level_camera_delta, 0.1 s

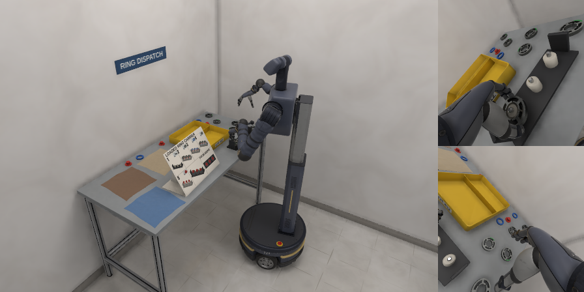R 218 1015 2348, 0 100 0, -95 0 30, 96, tips 15 -12 123, 21 106 124, 4 106 125, -13 107 122, -28 104 102. L 126 1196 2085, 0 100 0, 54 0 -84, 63, tips 16 -7 125, 23 -85 126, 6 -86 125, -10 -43 56, -22 -42 51. Base. Camera 1246, 0 51 86, 100 0 0

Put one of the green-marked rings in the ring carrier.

R500500500500500500500 L500505500500500500485t501482499i499508500m500510499r500500500l500500500
